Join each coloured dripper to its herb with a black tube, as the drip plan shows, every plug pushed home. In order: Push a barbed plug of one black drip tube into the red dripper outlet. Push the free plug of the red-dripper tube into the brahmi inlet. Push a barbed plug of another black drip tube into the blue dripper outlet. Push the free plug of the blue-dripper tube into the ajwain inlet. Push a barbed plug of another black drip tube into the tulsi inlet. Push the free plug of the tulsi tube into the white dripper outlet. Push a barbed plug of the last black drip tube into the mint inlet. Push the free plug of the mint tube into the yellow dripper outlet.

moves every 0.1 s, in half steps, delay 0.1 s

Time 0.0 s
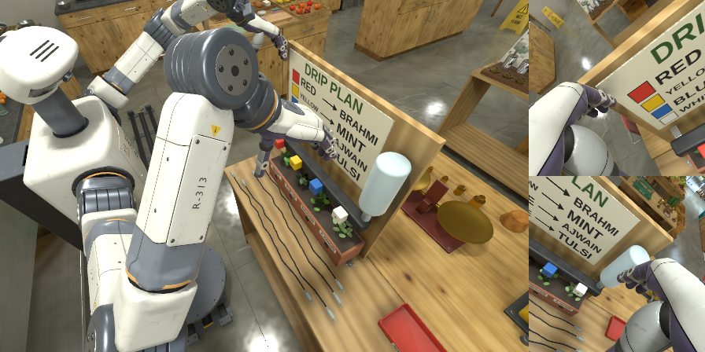C550 R508578324500600500589500546096t515488623i521606624m504606625r487607622l472604602e459585258 L499590439500600500411500454096t515512623i521394624m504394625r487393622l472396602e414575472

hold
Lm500502500
Li498500500m500519499r500511501l500502501
Li496500500m500544485r500542494l502524507
Li495500500m502554462r502563467l506554496
Lm502539457r503548448l507560467
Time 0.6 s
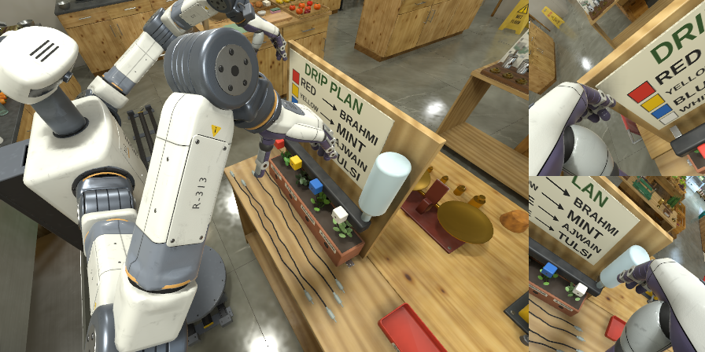C550 R508578324500600500589500546096t515488623i521606624m504606625r487607622l472604602e459585258 L499590439500600500411500454090t515512623i519395624m504419622r487412622l472404606e414575472

Li498500500m502515471l505536455
Lm501504488l501509467
Lm500501494l500499486
Lm500500496r500500498l500499496
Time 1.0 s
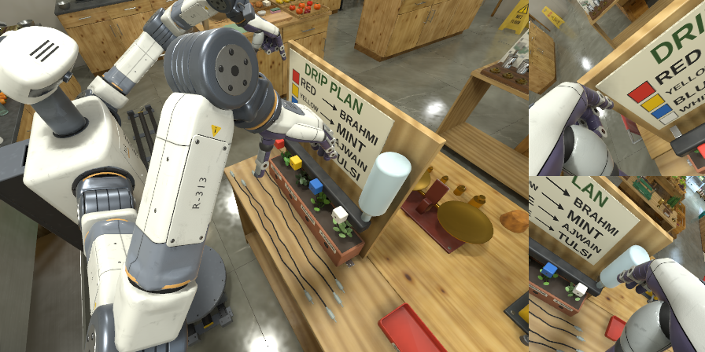C550 R508578324500600500589500546096t515488623i521606624m504606625r487607622l472604602e459585258 L499590439500600500411500454072t515512623i515395624m506456579r490460571l479462565e414575472

Rm500498500 Lr500500496l500499497
Ri498500500m500481499r500489501l500498501 Lr500499497
Ri496500500m500456485r500458494l502476507 Lr500500498
Ri495500500m502446462r502437467l506446496
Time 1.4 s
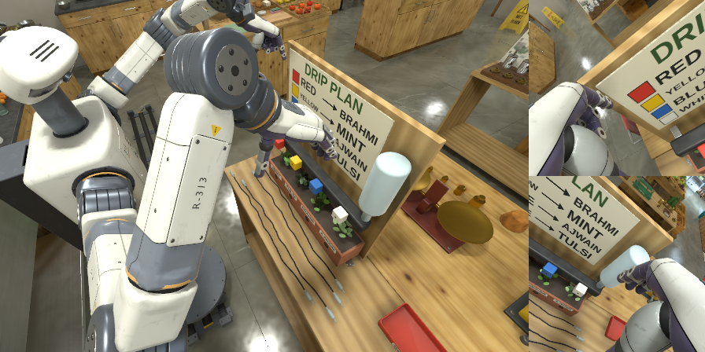C550 R508578324500600500589500546096t515488623i521606624m504600625r487604622l472604603e459585258 L499590439500600500411500454072t515512623i515394624m506456575r490460567l478461560e414575472

Rm502461457r503452448l507440467
Ri498500500m502485471l504464455
Rm501496488l501491467
Rm500499494l500501488
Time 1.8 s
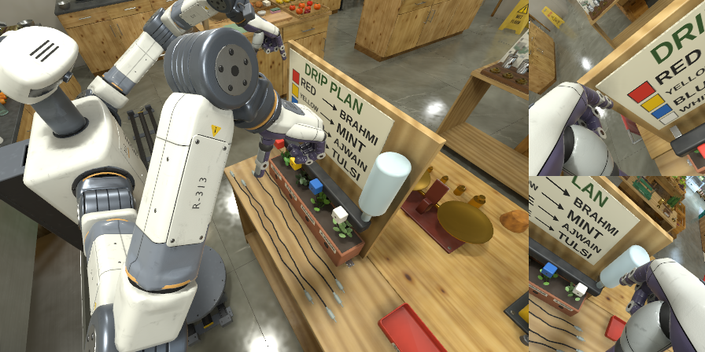C550 R508578324500600500589500546071t515488623i516604624m506544581r490540574l479537575e459585258 L499590439500600500411500454072t515512623i515394624m506456575r490460567l478461560e414575472

Rm500500496r500500495l501501495
R500496500l501501496 L500496500
R500486500r500500498l501500498e500486500 L500486500e500486500
R500472500r500500499l500500499e500472500 L500472500e500472500
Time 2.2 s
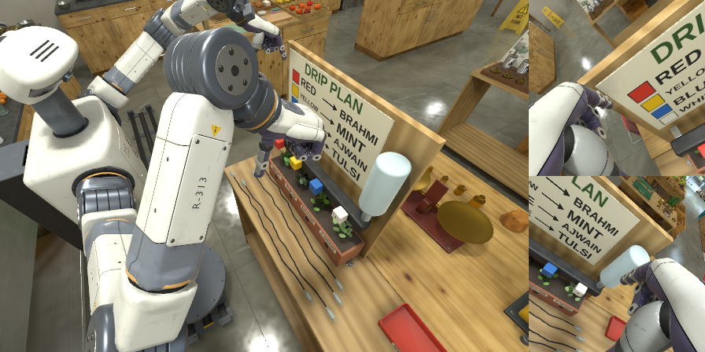C550 R508578324500600500589500546072t515488623i515606624m506544575r490540567l479539560e459585258 L499590439500600500411500454072t515512623i515394624m506456575r490460567l478461560e414575472

R500458500e500458500 L500458500e500458500
R498448500e500450502 L498448500e500452498
R498444500e500448504 L498444500e500448496
R500450500e500452502 L500448500e500452496
